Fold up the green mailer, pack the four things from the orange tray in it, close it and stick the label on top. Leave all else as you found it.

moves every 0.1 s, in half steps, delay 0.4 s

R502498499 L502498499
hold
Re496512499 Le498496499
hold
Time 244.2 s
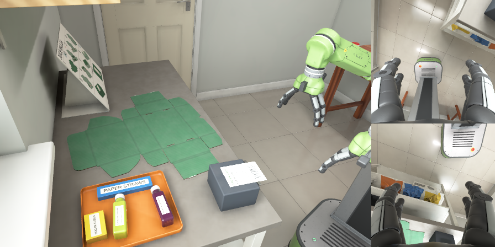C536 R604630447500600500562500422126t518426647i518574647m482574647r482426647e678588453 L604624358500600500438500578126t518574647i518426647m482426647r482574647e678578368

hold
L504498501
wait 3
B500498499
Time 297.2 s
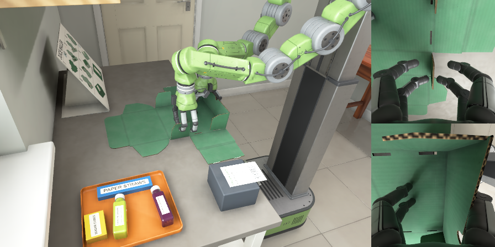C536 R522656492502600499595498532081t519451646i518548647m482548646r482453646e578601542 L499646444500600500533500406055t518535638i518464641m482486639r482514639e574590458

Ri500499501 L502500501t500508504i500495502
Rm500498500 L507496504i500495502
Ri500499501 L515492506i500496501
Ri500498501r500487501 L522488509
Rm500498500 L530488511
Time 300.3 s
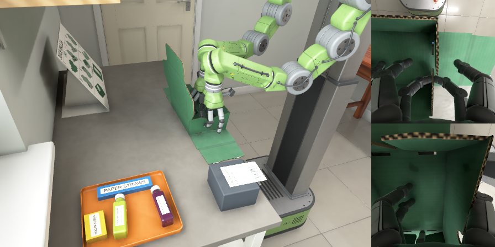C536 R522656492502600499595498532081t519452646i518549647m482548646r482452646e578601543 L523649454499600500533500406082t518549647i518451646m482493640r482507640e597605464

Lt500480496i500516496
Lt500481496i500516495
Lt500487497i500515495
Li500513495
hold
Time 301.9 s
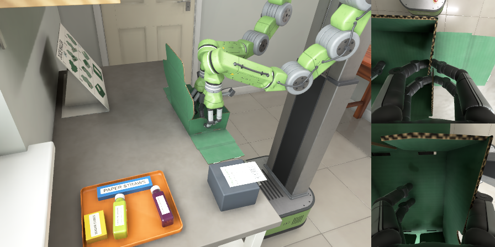C536 R522656492502600499595499532080t519452646i518548646m482548647r482452646e578601543 L523650453499600500533500406000t519500643i518487641m482493640r482507640e597605464

Ri500501499
hold
R505532504t500497501i500503500m500503500r500483501
R507520504t500497500i500503500r500483500
R510500507r500483500
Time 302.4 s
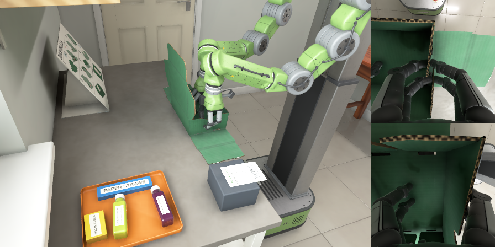C536 R522656492502600498595499533079t519452646i518547647m482548647r482452647e578601543 L523651453499600500533500406000t519499643i518485641m482493639r482507639e597605463

R509460511r500484499
R506416514506502493500r500494499
R505398520504510495500r500509500
R504408530502522494500r500513500
R496444543500548494500r500512499e497456518 Le502504501
R488478555498570491500e502468528
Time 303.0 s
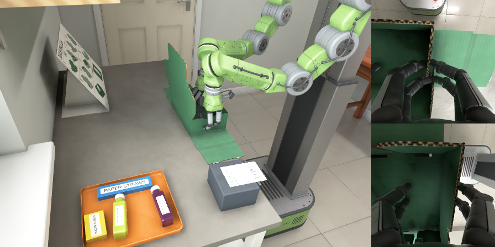C536 R524653494505600501594495533085t519449646i518550647m482550647r482437647e578600543 L522652452499600500533500406000t519499643i518485641m482493639r482507639e597605463

R486498563497582489500r500503500e506486531 Le504500501
R487500565496584491500e508500531
R488502563498584491500e508512529
R486500563498586491500e511512528
R486502563498586491500e511510526
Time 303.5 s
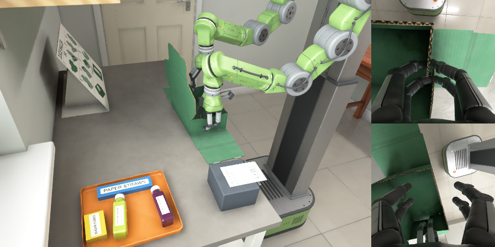C536 R522634502509600498600491501085t519449646i518550647m482551647r482449646e578590547 L522652452499600500533500406000t519499643i518485641m482493639r482507639e597605463

R486502563496582493500e514510525
R486508569494574492500e512520524 Le502502501
R484516577492562491500
R478534589486538490500
R477548602482514491500
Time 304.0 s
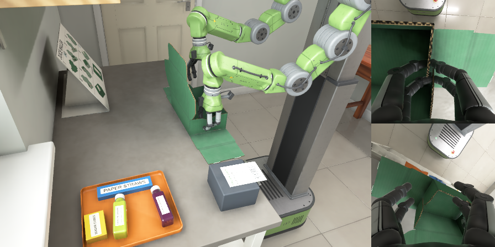C536 R518634519511598486571483431085t519449646i518550647m482551647r482449647e581591555 L522652452499600500533500406000t519499643i518485641m482493639r482507639e597606463

R480546590481502493500
R485534566487500496500
R492518533494500498500
R499506510
R502498499
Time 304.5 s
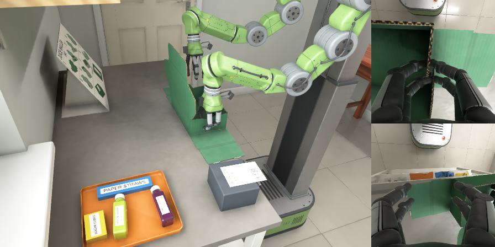C536 R513640540510595471531469410085t519449646i518550647m482551647r482449647e582596562 L522652452499600500533500406000t519499643i518485641m482493639r482507639e597606463

hold
hold
hold
R502498499
R504496499
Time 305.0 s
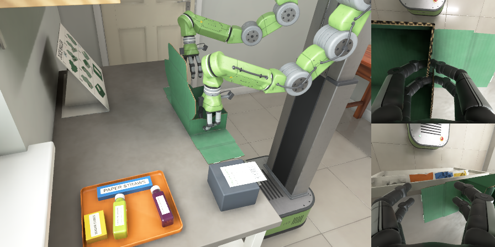C536 R511645549513593464530462413085t519449646i518550647m482551647r482449647e579597564 L522652452499600500533500406000t519499643i518485641m482493639r482507639e597606463

hold
hold
hold
R502510501t500505500i500494500m500495500r500505500 L504510499504500487500
R501520502t500511495i500489494m500490495r500511495 L504510499507500475500
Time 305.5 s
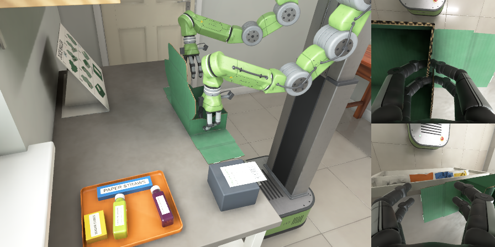C536 R511645549513593465531462412085t519449646i518550647m482551647r482449647e579597564 L522652452499600500533500406000t519499643i518485641m482493639r482507639e597606463

R501528502t500511494i500488492m500489493r500511493 L502510499506500481500
R500534500t500508493i500488487m500488488r500512488
R503536497t500506492i500496493m500495493r500504493
R503536497i500496493m500496493r500504493
R503536497i500498495m500497494r500503494
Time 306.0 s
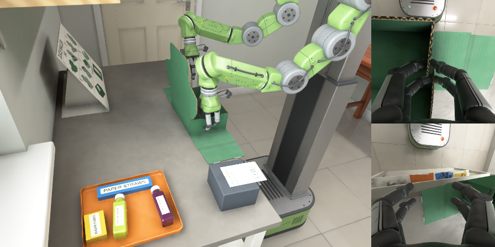C536 R511647550513593465531462413070t519457644i518542644m482544645r482457645e580598564 L523652452509600503534500406000t519499643i518485641m482493639r482507639e593603462

R503536497
R503534497t500501498i500499498m500498497
R504530493t500503497
R508518479t500503499i500497499m500497499r500502499
R512506466t500504501i500492498m500492498r500508498
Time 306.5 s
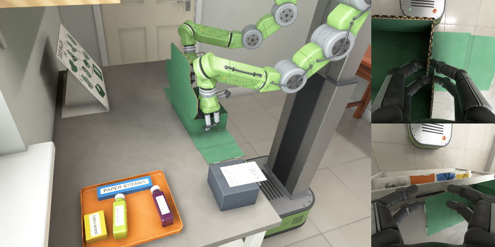C536 R511657549513593465530462413052t519465635i518533632m482533633r482467632e580601564 L522652452510599504534500406000t519499643i518485641m482493639r482507639e591602462

R514500460t500499501i500500501m500501500r500500501
R513494462t500500498i500502501r500498501
R509474476t500499497
R504454487502500501500m500502500r500497500
R496448484
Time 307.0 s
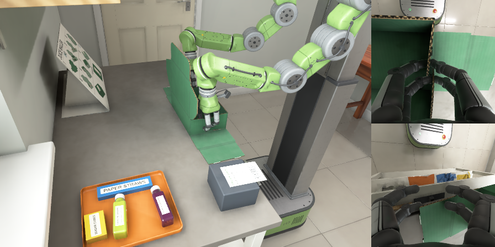C536 R513663545512593465530463412044t519469634i518528629m482528629r482471630e582604563 L522652452510599503534500406000t519499643i518485641m482493639r482507639e591602462

R489450474504498501500
R483452458506498502500
R483452443506500502500
R490454435506500502500r500502500
R495452430508500502500
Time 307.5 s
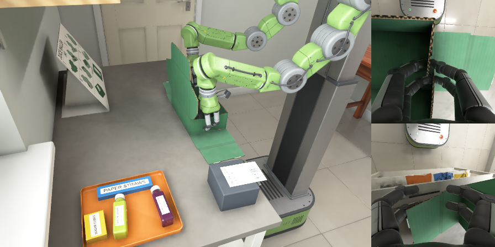C536 R514654539512593466530464412048t519468631i518532631m482532630r482466631e584602562 L522652452510599503534500406000t519499643i518485641m482493639r482507639e591602462

R504456435508500502500r500505499
R509458440507498504500r500505499
R515462442506498502500r500505499
R519464441506500502500t500501500
R522470440508500502500r500504499
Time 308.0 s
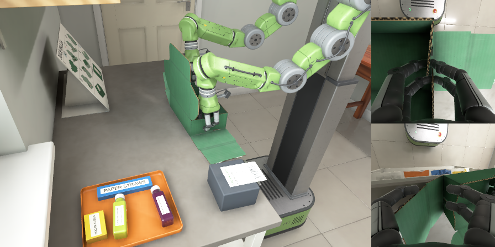C536 R511642524510596472531471410048t519468631i518532631m482532630r482464631e578599558 L522652452510599503534500406000t519499643i518485641m482493639r482507639e591602462

R523474434508500502500
R524478432507500504500
R523484436507500504500t499500499
R519500449506498502500
R516516459e498500485
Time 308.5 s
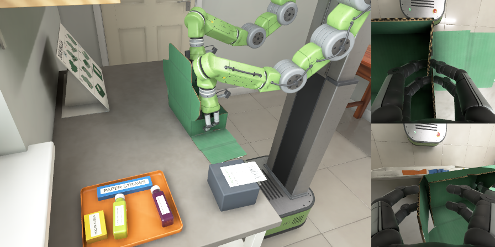C536 R515633508508597479532478408048t519468631i518532631m482532630r482468631e577596552 L522652452510599503534500406000t519499643i518485641m482493639r482507640e591602462

R511526468t500502499
R508522479r500506500
R499498504
R491474531498500499500
R482470549496500499500t500500501
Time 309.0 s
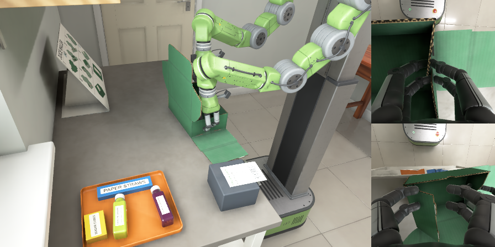C536 R520632495506599484533483407049t518467630i518532631m482532630r482466630e577594546 L522652452510599503534500406000t519499643i518485641m482493639r482507640e591602462

R476478555494500498500
R473484557495500496500r500499501
R472484561495500496500
R469478577492500498500r500498500e490474526 Le500504500
R466476594492500498500r500498500e491466533 Le500506500
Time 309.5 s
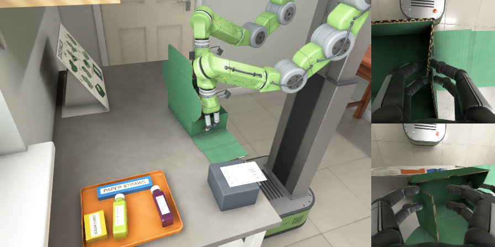C536 R517629500506598482533481407047t518468630i518532631m482532630r482471630e577593547 L522652452510599504534500406000t519499643i518485641m482493639r482507640e591602462

R466480605490500497500r500498500e486466533 Le500506500
R464488608487500494500
R462504608483500493500
R465516600479500494500
R480514563487500496500
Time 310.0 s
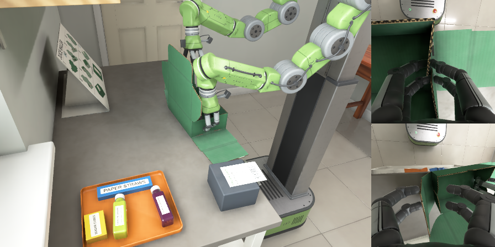C536 R509624520509596475532473409048t518468631i518532631m482532630r482469631e575588554 L522652452510599504534500406000t519499643i518485641m482493639r482507640e591602462

hold
L506508500
hold
R503498497500500500500
hold
